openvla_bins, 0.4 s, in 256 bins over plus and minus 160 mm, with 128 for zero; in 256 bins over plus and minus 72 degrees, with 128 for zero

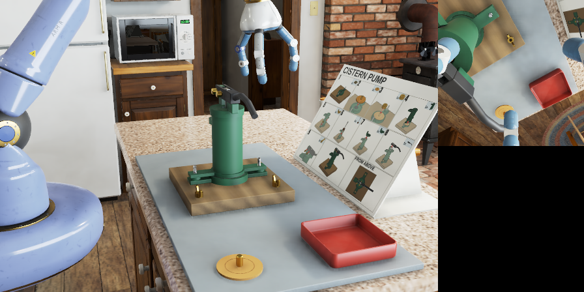R 105 -166 1086, 15 93 33, 72 12 -68, 108, tips 0 -62 147, 54 31 147, -54 31 147. Base. Camera 1377, -2 -95 -30

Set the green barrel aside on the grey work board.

74 127 140 125 123 135 196 128 128 128 128 128 128 128 128 128 128 128 128
